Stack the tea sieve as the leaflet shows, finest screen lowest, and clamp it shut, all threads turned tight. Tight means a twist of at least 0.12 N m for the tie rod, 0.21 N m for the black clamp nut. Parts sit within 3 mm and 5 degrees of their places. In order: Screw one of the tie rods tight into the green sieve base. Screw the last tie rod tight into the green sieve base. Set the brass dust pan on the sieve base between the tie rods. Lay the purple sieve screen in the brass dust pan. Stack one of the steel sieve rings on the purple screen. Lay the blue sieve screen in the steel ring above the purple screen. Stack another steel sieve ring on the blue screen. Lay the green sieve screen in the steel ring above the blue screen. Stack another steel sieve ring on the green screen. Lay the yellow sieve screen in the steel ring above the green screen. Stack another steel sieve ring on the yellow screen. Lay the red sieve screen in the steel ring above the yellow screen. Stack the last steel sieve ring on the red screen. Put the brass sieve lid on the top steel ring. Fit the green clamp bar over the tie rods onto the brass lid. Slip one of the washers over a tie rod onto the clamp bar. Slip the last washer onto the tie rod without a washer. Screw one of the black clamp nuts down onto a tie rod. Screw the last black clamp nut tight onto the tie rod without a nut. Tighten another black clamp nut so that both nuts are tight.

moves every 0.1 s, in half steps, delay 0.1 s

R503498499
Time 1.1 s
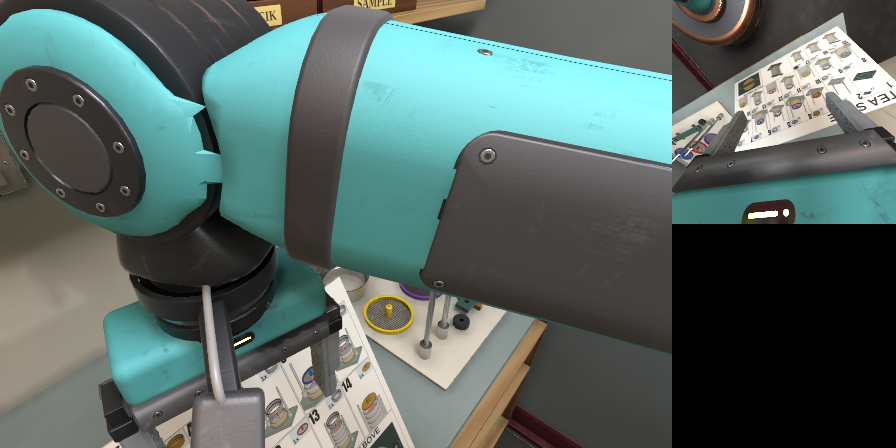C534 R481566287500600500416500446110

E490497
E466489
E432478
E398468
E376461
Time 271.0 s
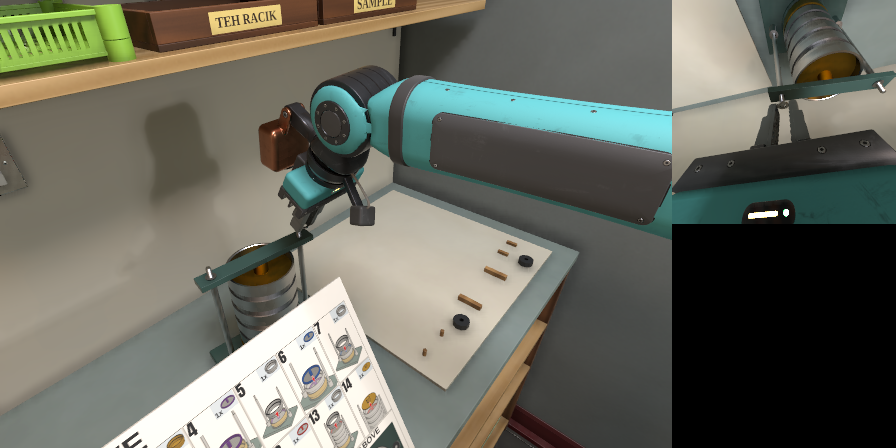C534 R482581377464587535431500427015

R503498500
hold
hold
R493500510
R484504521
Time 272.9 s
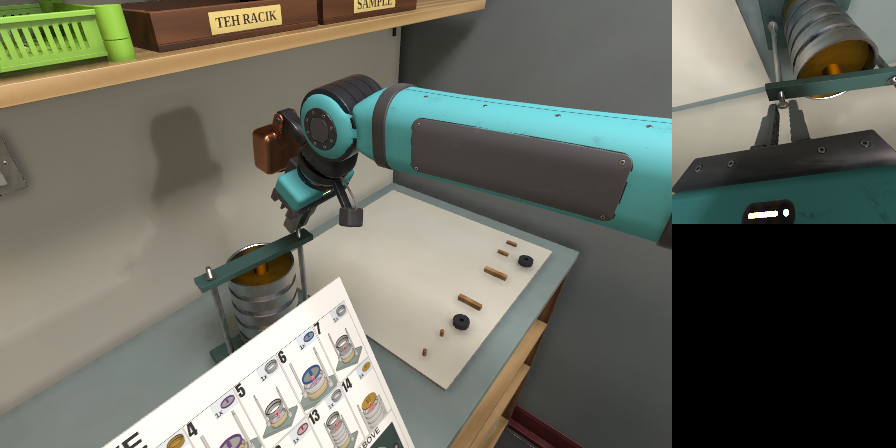C534 R478584381464586535431500427015

R501500499
hold
hold
R501502499
R501508499
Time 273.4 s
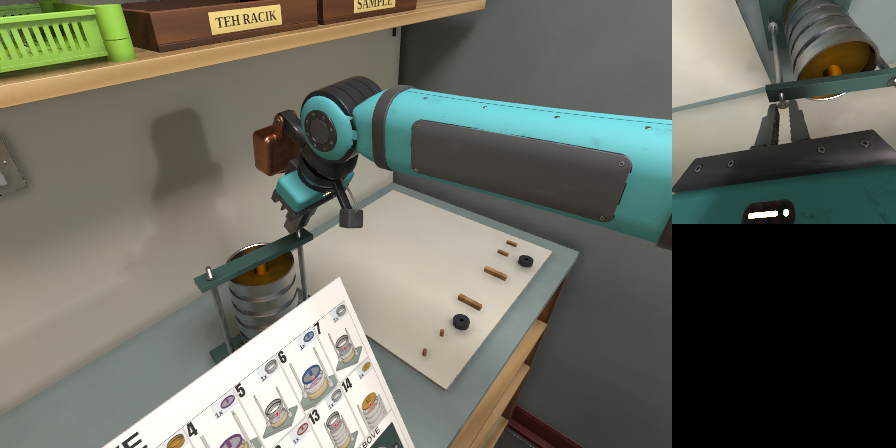C534 R478585381464587535431500427015

R501514499
R501514499
R501510499
hold
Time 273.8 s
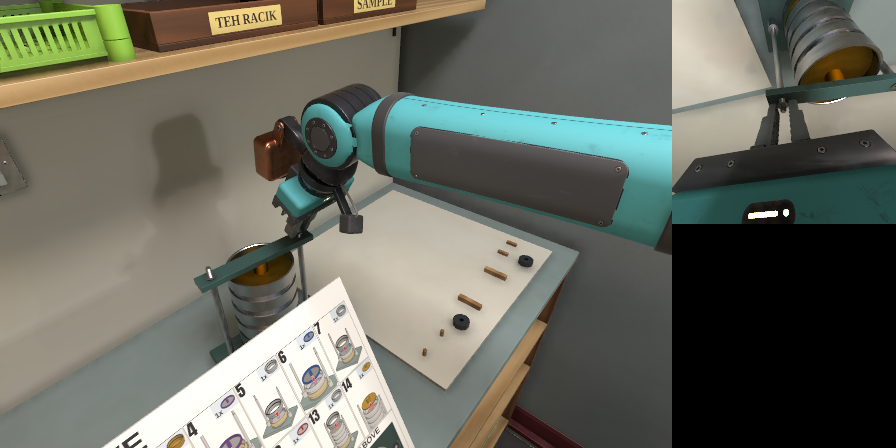C534 R478587381464587535431500427015

hold
hold
R501498499500500500513
hold
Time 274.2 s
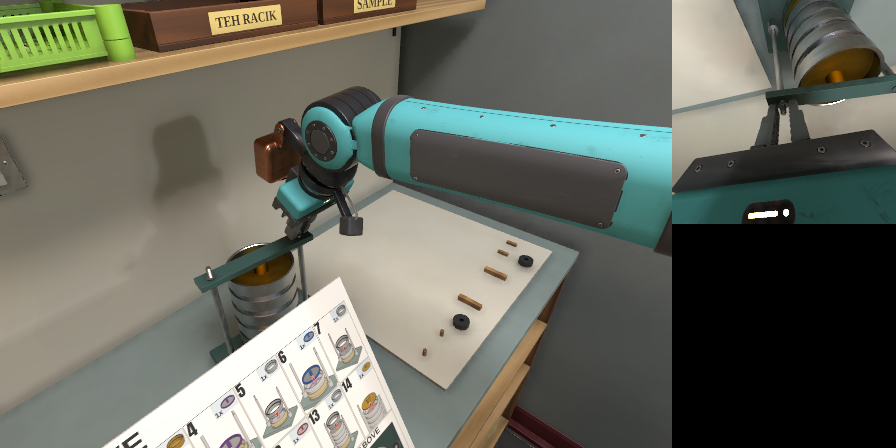C534 R478588381464587535431500427017

hold
hold
R503494500
R503482500
R503468500500500500506
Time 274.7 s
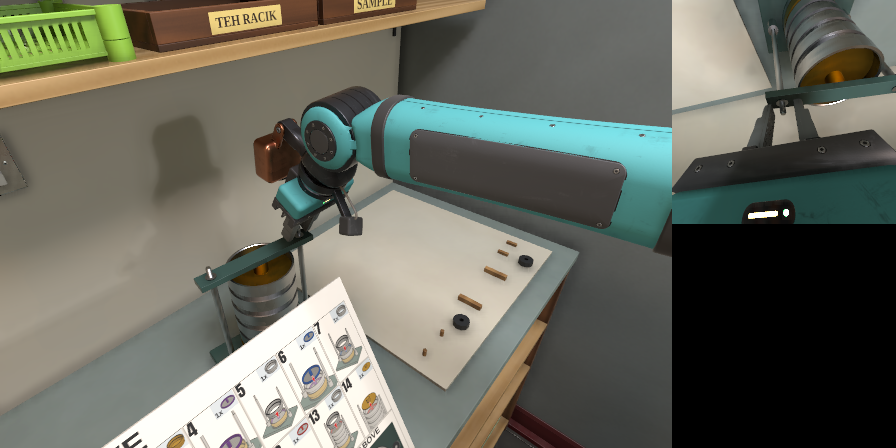C534 R478588381464587535431500427028

R504460496500498500500
R509464495500496503510
R519484488500488503500
R535506481503480503500
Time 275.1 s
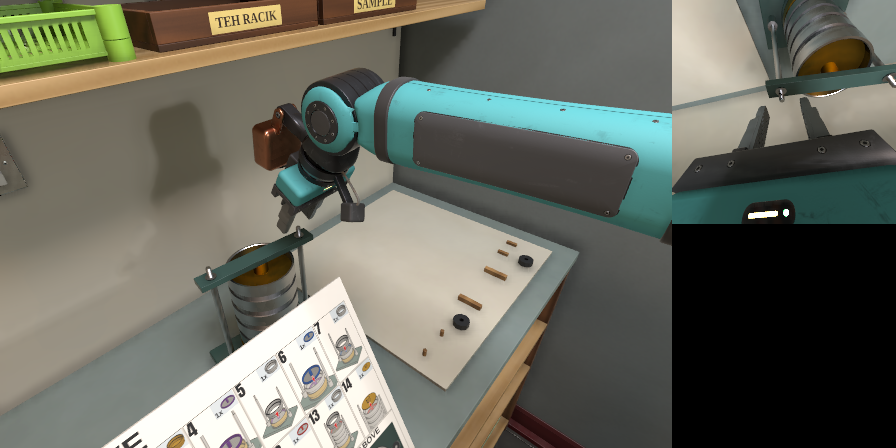C534 R479582381463586534432500426044

R559528476503472503500
R583542474504466505500
R608556480502462506500
R623566485502464506500
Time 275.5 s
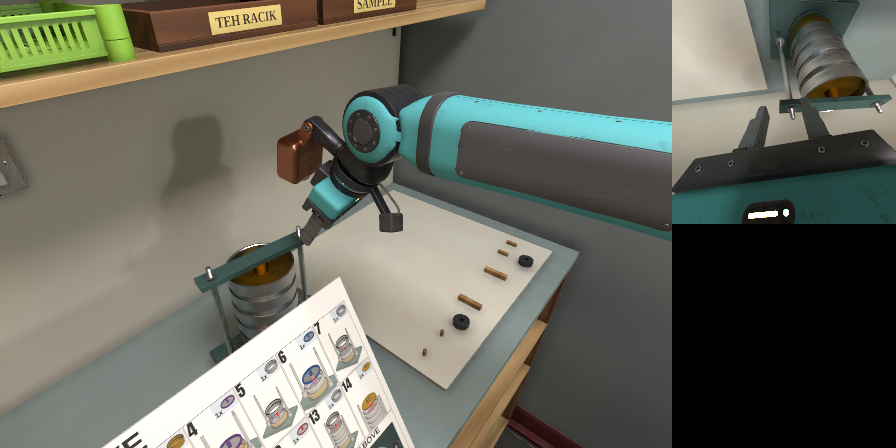C534 R489587377456585529446500416044

R633572492503470505500
R636580496503476505500
R633586501503484505500
R630592507502490506500
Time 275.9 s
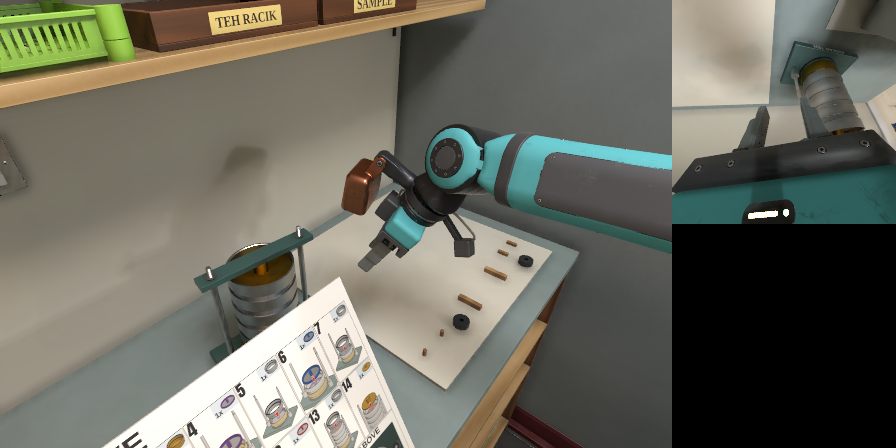C534 R511600376448583521461500408044

R627594509502498506500
R625600511503502503500
R620600512503506503500
R613600514503508503500
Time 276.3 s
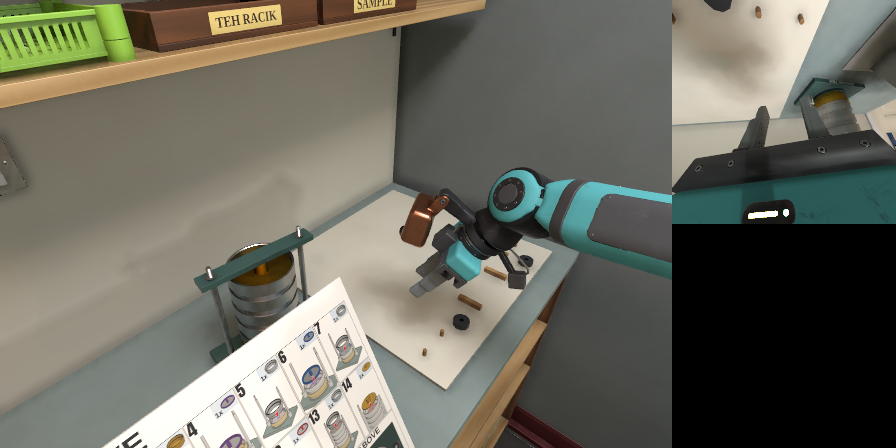C534 R533617378445580522463500407044

R600590512501510504500
R584574509501510502500
R561554506
R544538505502506499500
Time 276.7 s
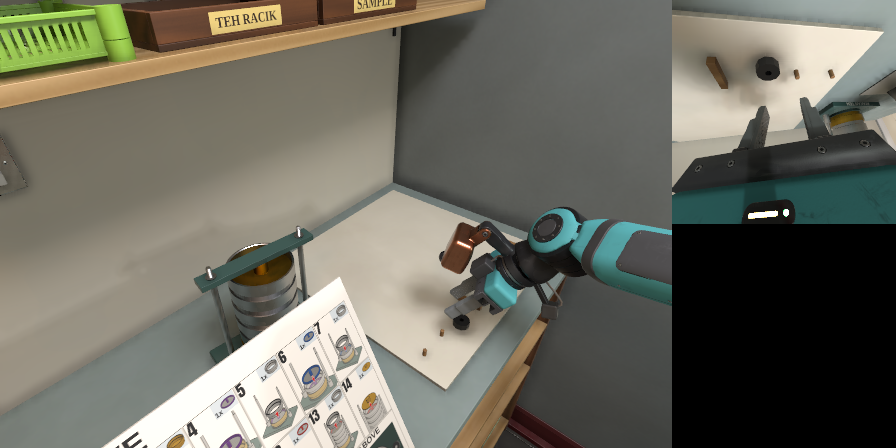C534 R549632380443579525459499409044

R523522503
hold
R504500498
hold
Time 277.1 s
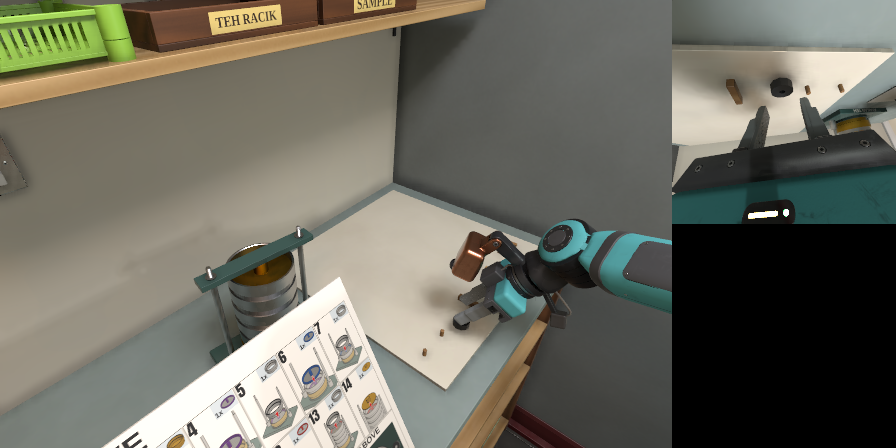C534 R553636380444579527457500410044

hold
R499500498500494500500
R499504498500486500500
R498510496500476500500
R500516496500472500500
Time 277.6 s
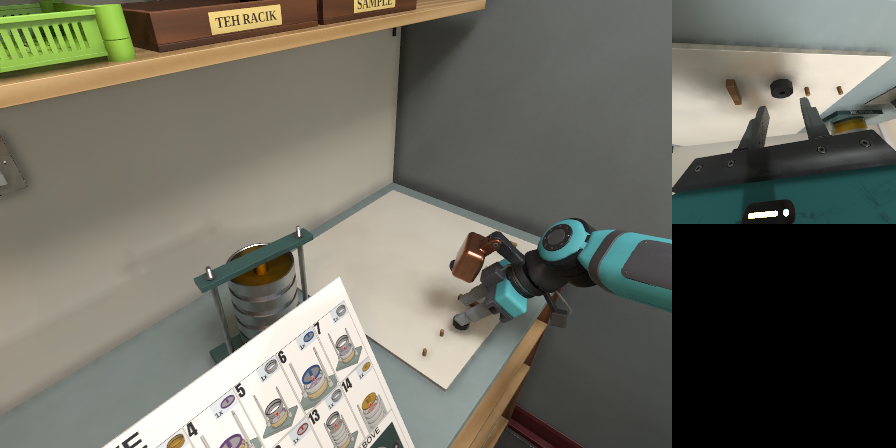C534 R553637380443579524461500408044

R500520496500472500500
R501522496500478500500
R499524498
R501526498
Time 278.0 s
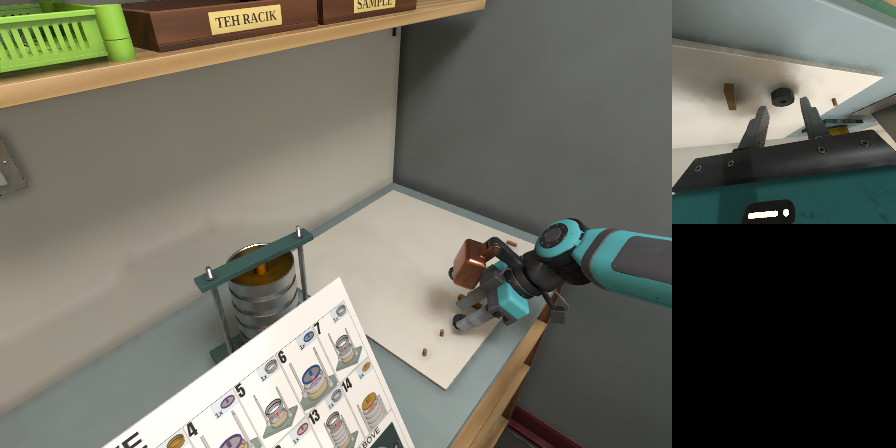C534 R553640380440579515476500403044

R501518498500498500500
hold
hold
R500498498500500500460
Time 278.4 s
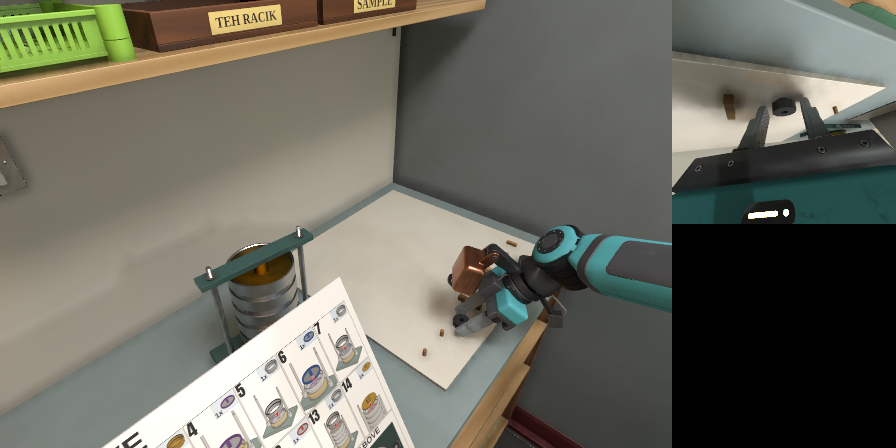C534 R553643380440579514477500403044

R500498498500500500460
R500498498500500500461
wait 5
R500498498
hold
hold
R498482499
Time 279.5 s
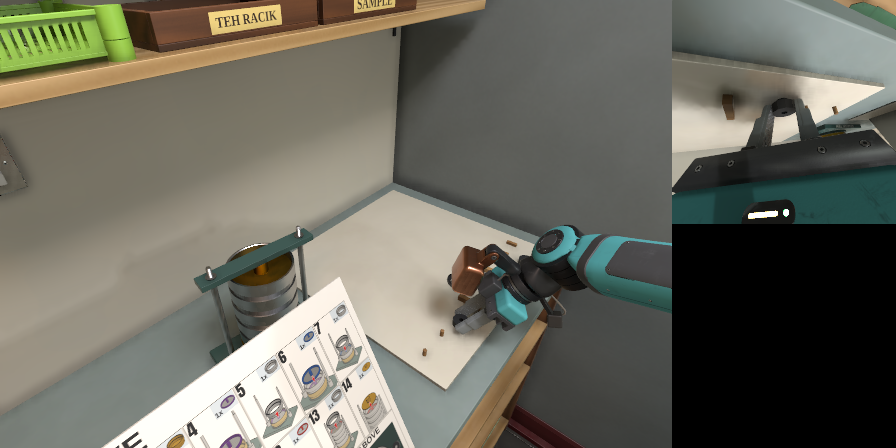C534 R553643380440579514477500403030

R494466499500498500500
R479452499500494500500
R459444501500488500500
R431432501500478500500
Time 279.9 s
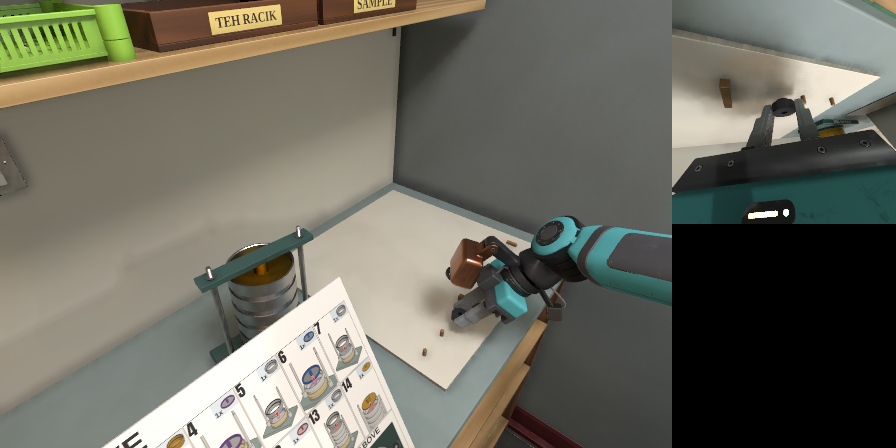C534 R551638380440579513479500402030

R409416504500472500500
R391402503500466502500
R380392505500462502500
R374386504498460502500
